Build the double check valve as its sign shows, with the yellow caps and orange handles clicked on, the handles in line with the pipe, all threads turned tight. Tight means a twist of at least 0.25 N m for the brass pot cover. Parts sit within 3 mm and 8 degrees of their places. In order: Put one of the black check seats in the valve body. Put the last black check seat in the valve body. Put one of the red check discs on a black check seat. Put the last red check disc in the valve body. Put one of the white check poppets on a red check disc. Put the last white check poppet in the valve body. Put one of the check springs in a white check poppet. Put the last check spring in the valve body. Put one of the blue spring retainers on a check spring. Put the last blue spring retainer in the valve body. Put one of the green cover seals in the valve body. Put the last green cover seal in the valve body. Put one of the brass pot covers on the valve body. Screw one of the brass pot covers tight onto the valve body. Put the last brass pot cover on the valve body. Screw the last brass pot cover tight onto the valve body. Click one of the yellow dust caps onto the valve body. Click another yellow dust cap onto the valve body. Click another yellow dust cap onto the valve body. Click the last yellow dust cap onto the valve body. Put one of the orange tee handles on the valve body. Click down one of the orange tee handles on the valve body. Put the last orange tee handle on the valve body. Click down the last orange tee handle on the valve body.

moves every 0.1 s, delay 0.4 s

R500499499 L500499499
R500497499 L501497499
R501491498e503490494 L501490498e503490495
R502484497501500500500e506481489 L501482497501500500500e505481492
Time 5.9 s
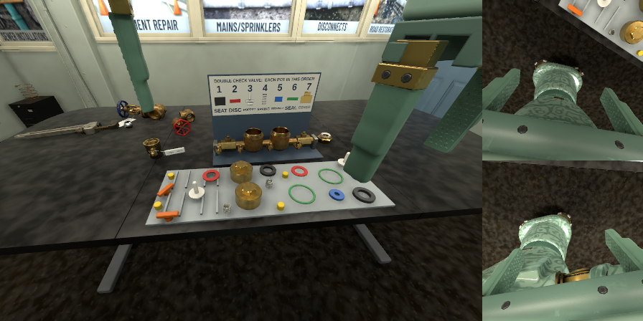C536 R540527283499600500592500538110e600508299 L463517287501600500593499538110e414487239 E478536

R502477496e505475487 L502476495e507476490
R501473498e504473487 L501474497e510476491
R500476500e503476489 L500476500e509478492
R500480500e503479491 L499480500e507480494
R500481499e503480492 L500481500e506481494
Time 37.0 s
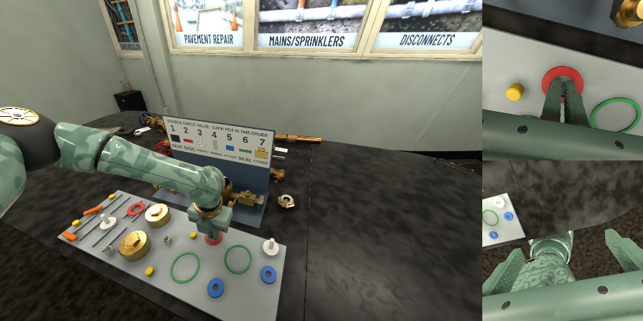C536 R577528272500600501594501466110e627510236 L480625321500600501595500469006e420533304 E506536

L499460500
L499455502
L496454510
L491459518499500501500
L486472528
L482486537
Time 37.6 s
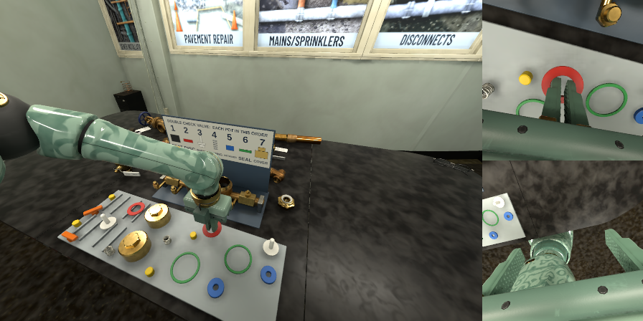C536 R577528272500600501594501466110e627510236 L480611321500600501595500469006e418527302 E506536

L480495542
L480500543
L480501543
L480501542e509511506
L481501539e511511506
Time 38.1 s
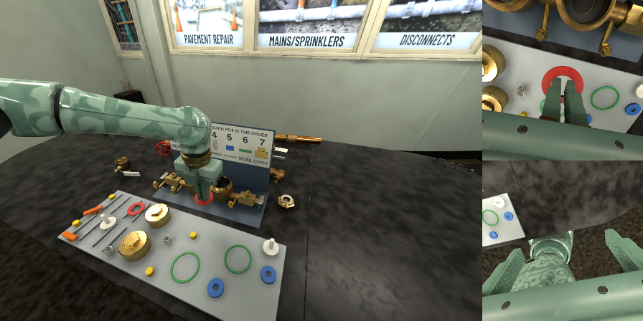C536 R577528272500600501594501466110e627510236 L472596338500600500595500469006e414521299 E506536

L483501536e513512506
L487501527
L492501518501500500500
L496500509
hold
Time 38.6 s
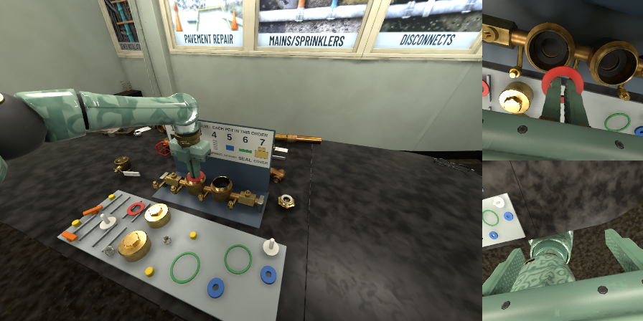C536 R577528272500600501594500466110e627509236 L461596361500600499595500469006e420528303 E506536

hold
hold
L500500500
L500505500
L500513500
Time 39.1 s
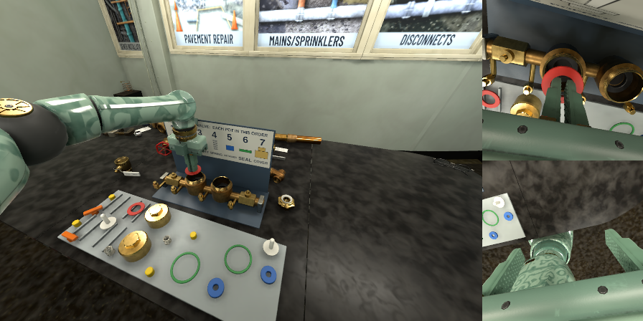C536 R577528272500600501594500466110e627510236 L458596365500600500595500469006e422531304 E506536

L500517500
L500516500
L500515500
L500516500
L500516499
L500512499
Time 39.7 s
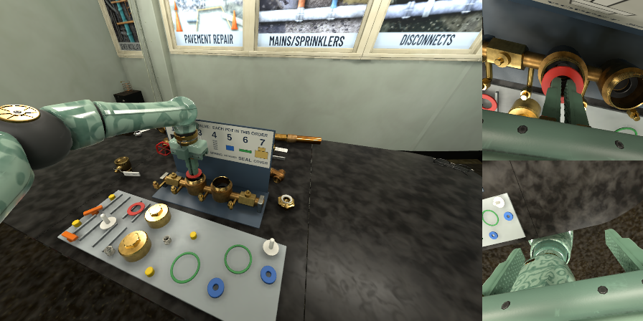C536 R577529272500600501594501466110e627510236 L458602366500600500595500469006e423534305 E506536

L500507499
hold
hold
L500500500
hold
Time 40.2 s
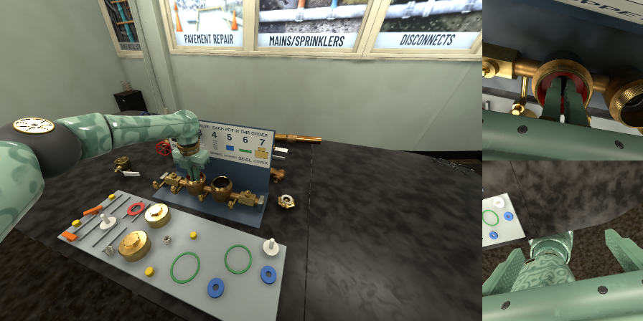C536 R577528272500600501594501466110e627510236 L458610366500600500595500469006e423539305 E506536

hold
hold
L500500499500500500495
hold
hold
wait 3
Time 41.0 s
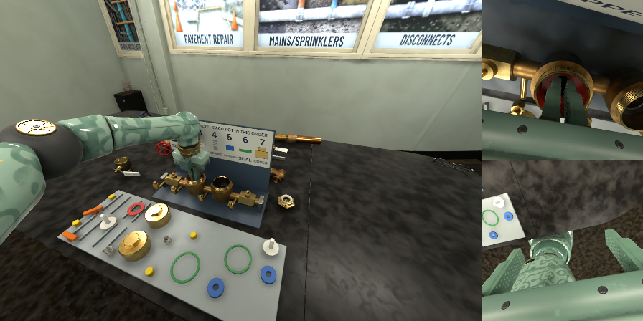C536 R577529272500600501594501466110e627510236 L459611366500600500595500469000e423539305 E506536

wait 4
L499483499
L497468498
L484464493e483476492
L470470487
L458483482
L452495479
L450499478
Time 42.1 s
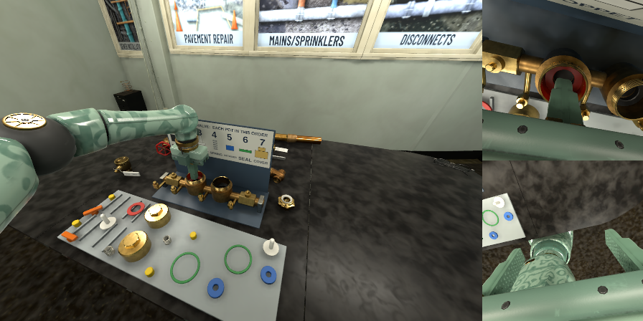C536 R577529272500600501594501466110e627510236 L457602365500600500595500469000e419532303 E506536

L450500477
L450502477
L451505478e466504473
L458513481e473506476
L466520485
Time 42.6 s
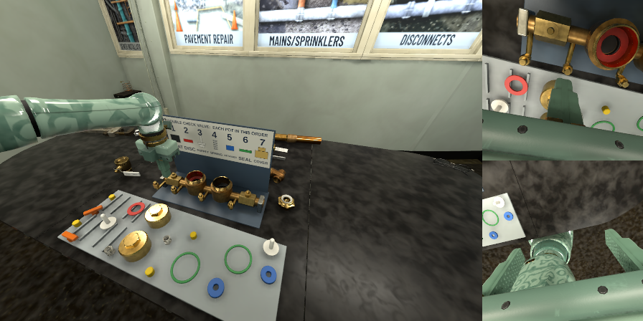C536 R577529272500600501594501466110e627510236 L436596356500600501595500469000e400528294 E506536

L479522491
L491519495
L498511498
hold
hold
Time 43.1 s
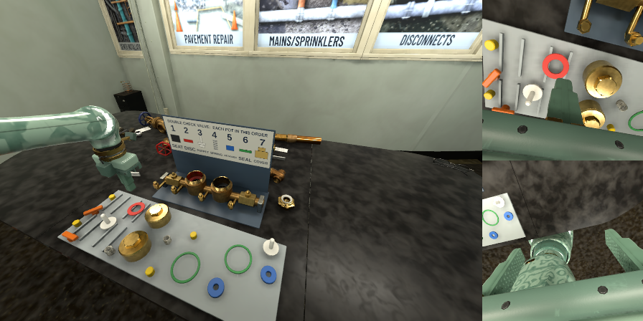C536 R577529272500600501594501466110e627510236 L412601345500600501595500469000e383532281 E506536

hold
L501513500
L501526500
L501530500
L501527500
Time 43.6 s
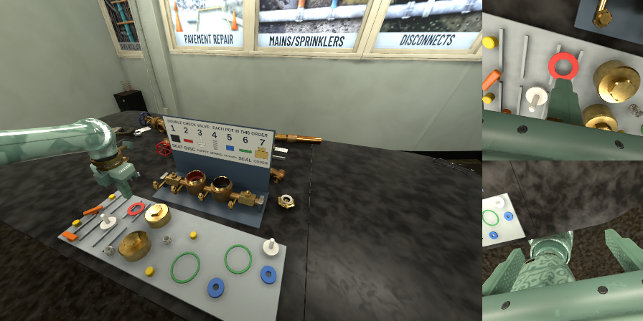C536 R577529272500600501594501466110e627510236 L409607344500600500595500469000e381535280 E506536

L500520500
L500513500
L500507499
hold
hold
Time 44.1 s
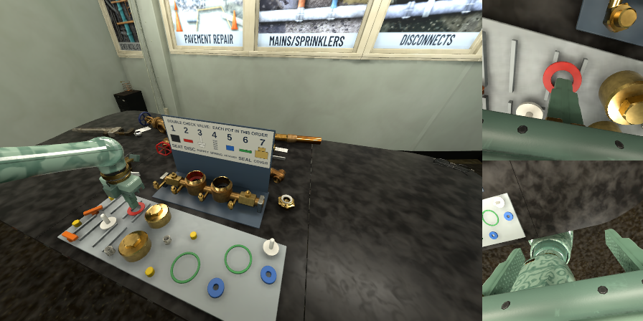C536 R577529272500600501594501466110e627510236 L410620344500600500595500469000e383540282 E506536

hold
L500499500500500500510
hold
hold
hold
hold
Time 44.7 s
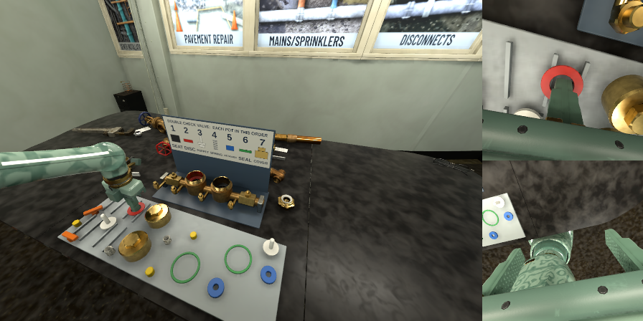C536 R577529272500600501594501466110e627510236 L410623344500600500595500469000e383542283 E506536

hold
L500483500
L500466500
L505456500e499479496
L511452501
L524457504
L537467507
